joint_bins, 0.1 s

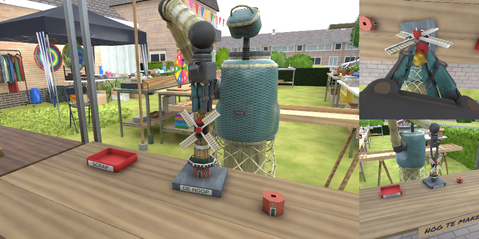R joints 148 14 35 96 -32 -66 59, 731 -56 285, 1 0 -100, -34 -94 0, 25. Torso joints 461. Camera 1470 169 437, -89 -37 -25, -38 92 -2

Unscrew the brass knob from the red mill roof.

124 133 136 128 119 124 90 33 128
